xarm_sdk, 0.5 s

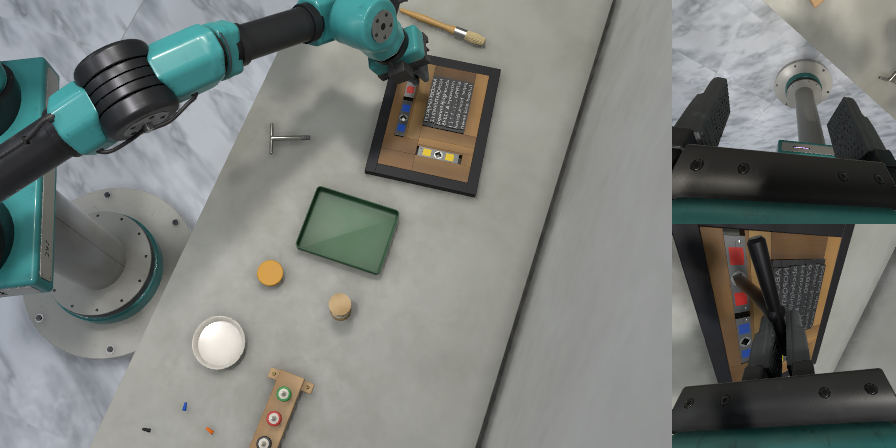R 885 52 915, 53 -3 -85, 85 -5 53, 9. L 683 311 1093, 0 0 -100, 0 -100 0, 94. Camera 702 -561 1952, 0 31 -95, 99 -11 -3
right.set_servo_cartesian([884.7, 52.1, 914.9, 148.0, -0.1, 87.0])
right.set_gripper_position(79)
left.set_servo_cartesian([683.2, 310.9, 1093.0, 179.9, 0.0, -0.1])
left.set_gripper_position(850)

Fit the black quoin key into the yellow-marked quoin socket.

right.set_servo_cartesian([886.5, 42.1, 944.0, 147.9, -0.2, 88.5])
right.set_gripper_position(0)
